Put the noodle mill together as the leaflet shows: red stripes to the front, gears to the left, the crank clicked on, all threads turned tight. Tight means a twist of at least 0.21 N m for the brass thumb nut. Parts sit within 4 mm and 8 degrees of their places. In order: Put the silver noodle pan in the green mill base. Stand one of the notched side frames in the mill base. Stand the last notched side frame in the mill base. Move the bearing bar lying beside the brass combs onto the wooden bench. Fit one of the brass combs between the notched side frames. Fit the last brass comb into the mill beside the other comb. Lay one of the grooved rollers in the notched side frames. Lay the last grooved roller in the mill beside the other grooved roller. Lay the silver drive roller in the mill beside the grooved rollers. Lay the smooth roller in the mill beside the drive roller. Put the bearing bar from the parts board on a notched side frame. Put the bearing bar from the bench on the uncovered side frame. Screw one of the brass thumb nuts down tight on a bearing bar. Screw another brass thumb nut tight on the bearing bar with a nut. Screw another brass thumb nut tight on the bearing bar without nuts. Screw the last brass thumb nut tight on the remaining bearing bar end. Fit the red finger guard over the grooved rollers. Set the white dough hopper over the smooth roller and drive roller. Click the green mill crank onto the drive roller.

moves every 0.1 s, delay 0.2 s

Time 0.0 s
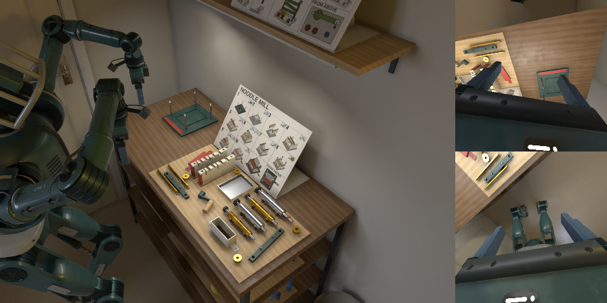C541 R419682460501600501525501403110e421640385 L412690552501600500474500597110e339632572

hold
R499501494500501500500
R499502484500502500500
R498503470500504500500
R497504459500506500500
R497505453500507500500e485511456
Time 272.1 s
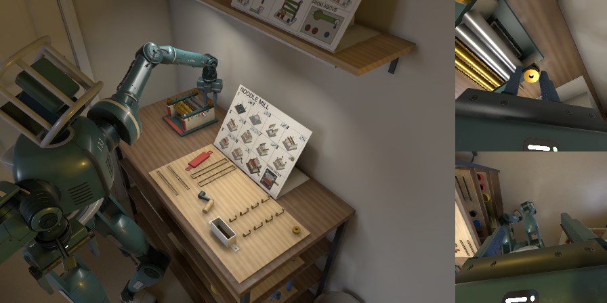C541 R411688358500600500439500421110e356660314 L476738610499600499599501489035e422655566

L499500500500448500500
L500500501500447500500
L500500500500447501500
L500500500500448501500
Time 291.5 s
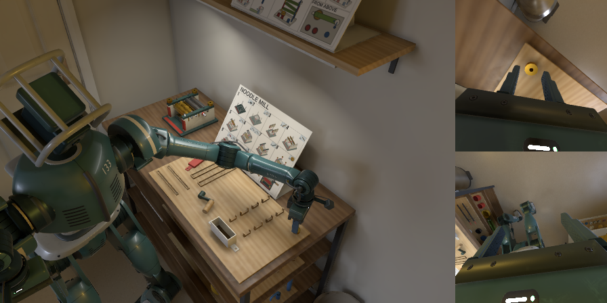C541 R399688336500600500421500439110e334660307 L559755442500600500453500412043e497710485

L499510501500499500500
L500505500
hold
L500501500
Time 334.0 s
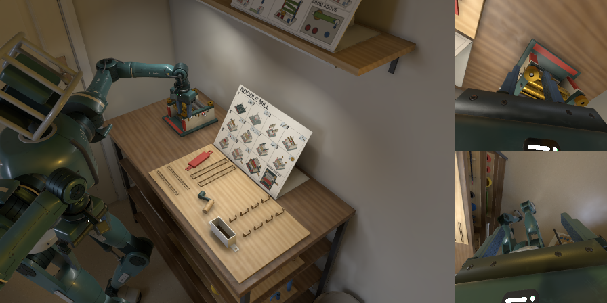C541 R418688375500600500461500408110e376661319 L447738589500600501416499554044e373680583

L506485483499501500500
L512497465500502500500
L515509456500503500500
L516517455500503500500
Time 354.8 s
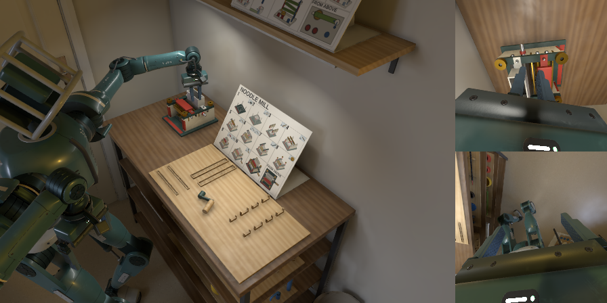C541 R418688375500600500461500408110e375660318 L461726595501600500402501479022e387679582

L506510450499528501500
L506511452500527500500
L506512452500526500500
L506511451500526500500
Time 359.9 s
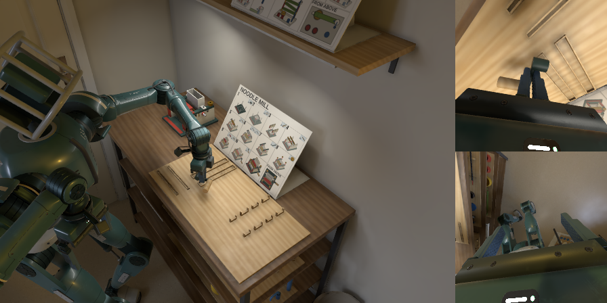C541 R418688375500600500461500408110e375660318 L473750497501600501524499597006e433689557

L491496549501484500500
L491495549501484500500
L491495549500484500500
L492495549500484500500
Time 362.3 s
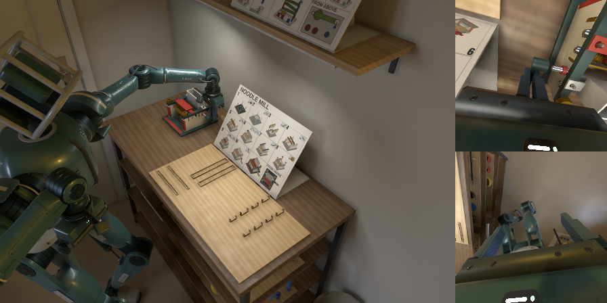C541 R418688375500600500461500408110e375660318 L480746592500600500439500579006e407683577

L498500503
L497500504
L497500504
L497500505500500499500
L497500505
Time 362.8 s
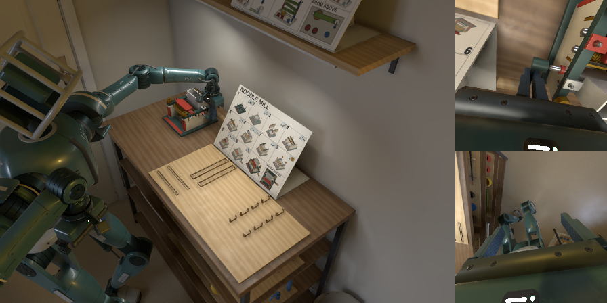C541 R418688375500600500461500408110e375660318 L479746593499600500439500579006e407683577

L496500504
L496500504
L497499505
L498500504
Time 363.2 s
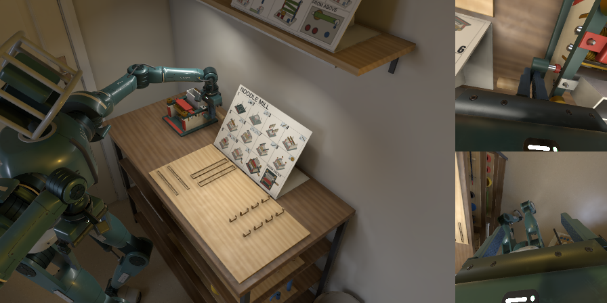C541 R418688375500600500461500408110e375660318 L478746595500600500439500579006e405683578

L499500502
hold
hold
hold
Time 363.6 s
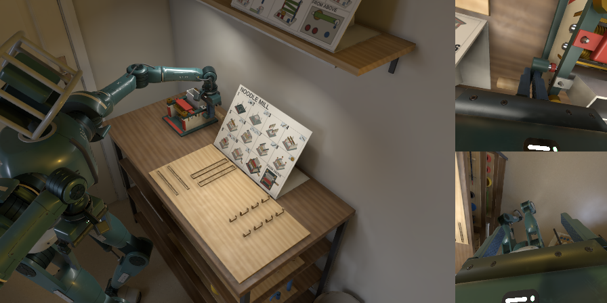C541 R418688375500600500461500408110e375660318 L477746596500600500439500579006e404683578

L499499501
L497499503
L497500504
L497500504
L497500505
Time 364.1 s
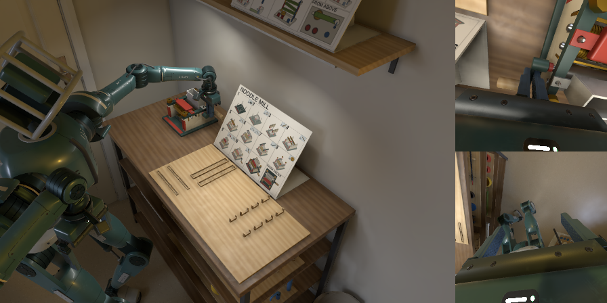C541 R418688375500600500461500408110e375660318 L476746597500600500439500579006e404683578

L496500505
L495500507
L494500508
L492500510
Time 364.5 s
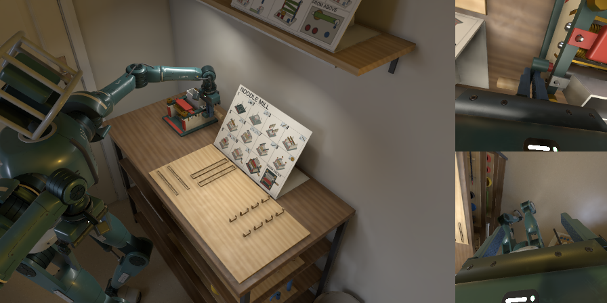C541 R418688375500600500461500408110e375660318 L476746598501600500439501579006e403683578

L491500511
L490500512
L489500514
L489500514501500502500
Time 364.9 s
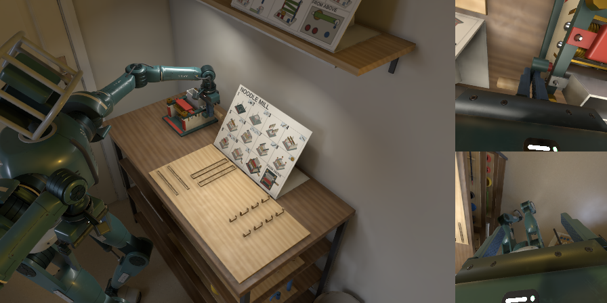C541 R418688375500600500461500408110e375660318 L476746598502600499439502579006e403683578

L499500501501500501500
hold
hold
hold
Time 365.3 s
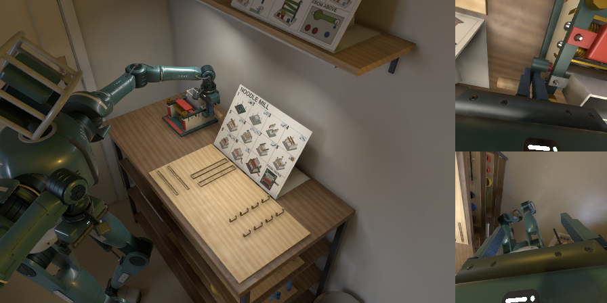C541 R418688376500600500461500408110e375660319 L476746598501600499439502579006e403683578

hold
hold
L499500501501500501500
L500500499
L501500497
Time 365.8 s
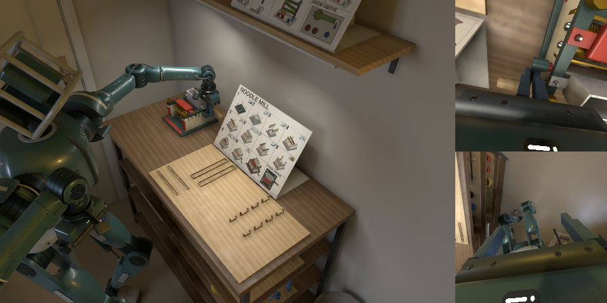C541 R418688375500600500461500408110e375660319 L476746598501600499439502579006e403683578

L503500496
L503500496
hold
hold
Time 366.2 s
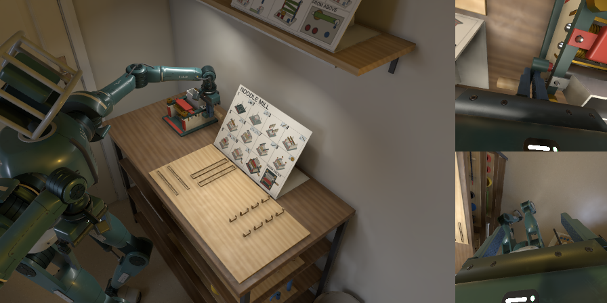C541 R418688375500600500461500408110e375660319 L476746597500600500439500579006e404683578

L501500499
L500500500
L500500501
L499500502
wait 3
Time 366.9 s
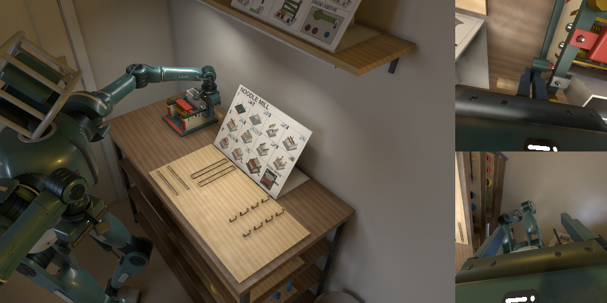C541 R418688375500600500461500408110e375660318 L476746597500600500439500579006e404683578

L499500501500500500514
hold
hold
hold
hold
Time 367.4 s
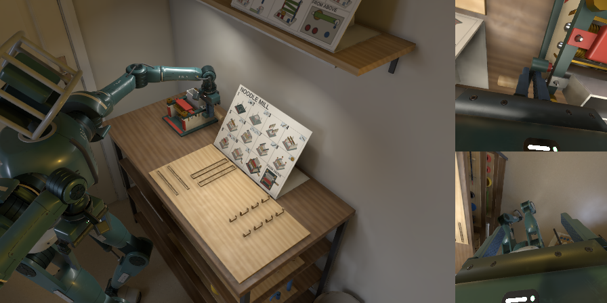C541 R418688375500600500461500408110e375660318 L476746598500600500439500579015e404683578

hold
L500498500
L500496500
L500490500
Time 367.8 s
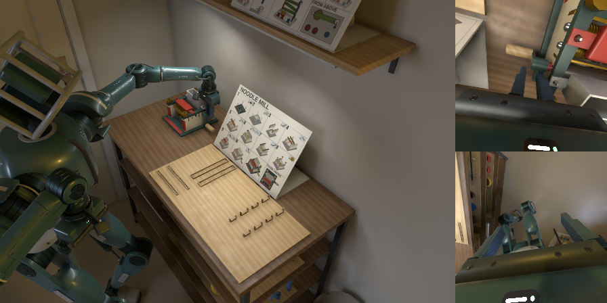C541 R418688375500600500461500408110e375660318 L476746598500600500439500579020e403683578

L500482500
L500472500
L501461499
L500461500
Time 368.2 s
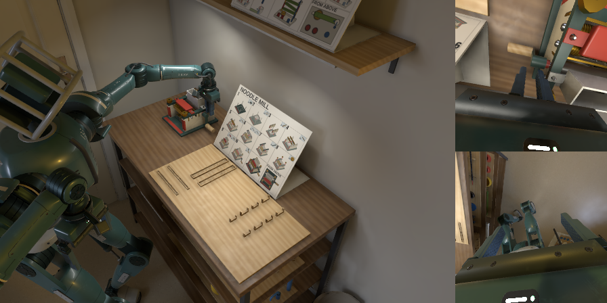C541 R418688375500600500461500408110e375660318 L476741598500600500439500579020e403682578

L500471500
L500484500
hold
L500499500
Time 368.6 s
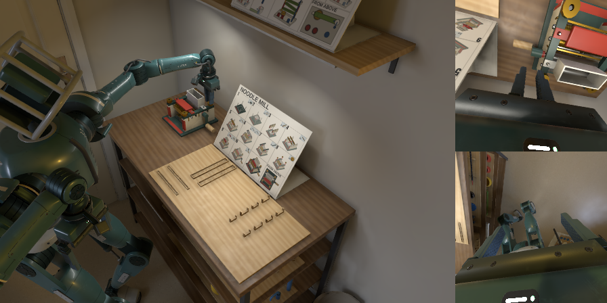C541 R418688375500600500461500408110e375660318 L476726598501600500439501579020e403680578

hold
hold
L493498494500500500540
L484495488500500500540
L474491482500500500540
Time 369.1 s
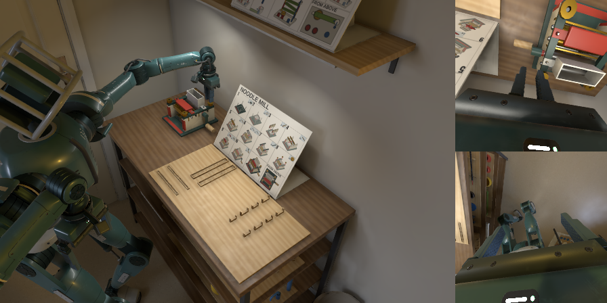C541 R418688375500600500461500408110e375660318 L476724598500600500439500579020e404680578

L469489476499500500540
L466489474499500501540
L465489474500500501540
L465488473500500500534
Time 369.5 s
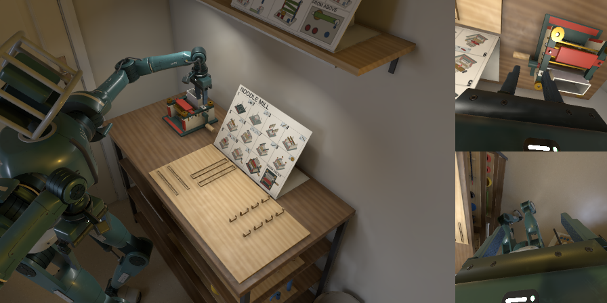C541 R418688375500600500461500408110e375660318 L464720588501600500439500579051e388679582

L466488474
L474492481e480502502
L483495487e488504501
L492498493
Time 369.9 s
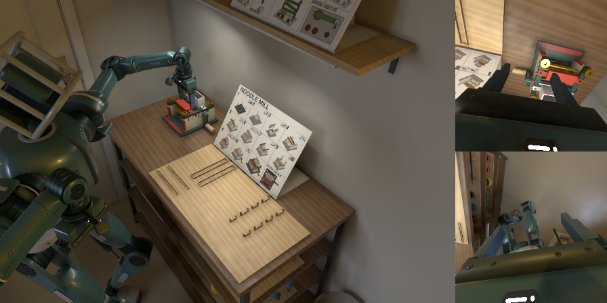C541 R418688375500600500461500408110e375660318 L451716578501600501439500579083e377678583

L497499498
hold
hold
hold
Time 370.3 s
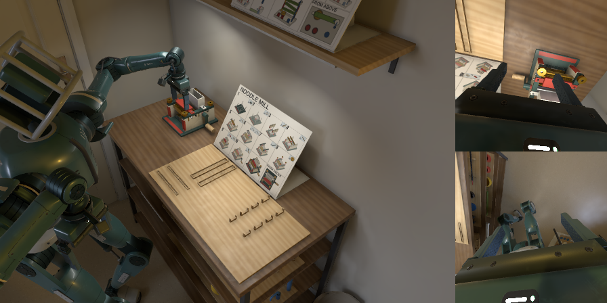C541 R418688375500600500461500408110e375660318 L446714575501600500439500579090e374679583

hold
hold
hold
hold
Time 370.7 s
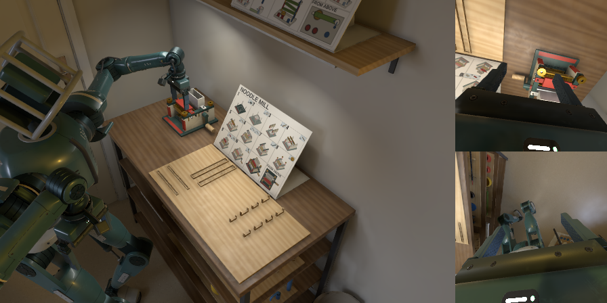C541 R418688375500600500461500408110e375660318 L446714575500600500439500579090e374679583

hold
hold
hold
hold
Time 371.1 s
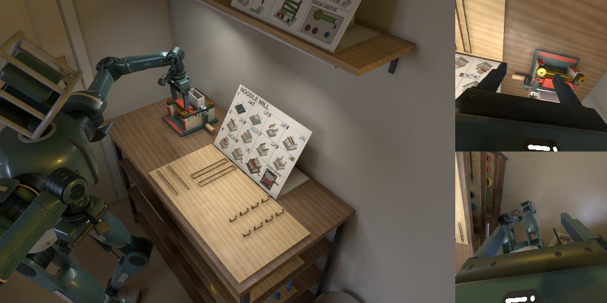C541 R418688375500600500461500408110e375660318 L446714575500600500439500579090e374679583

done
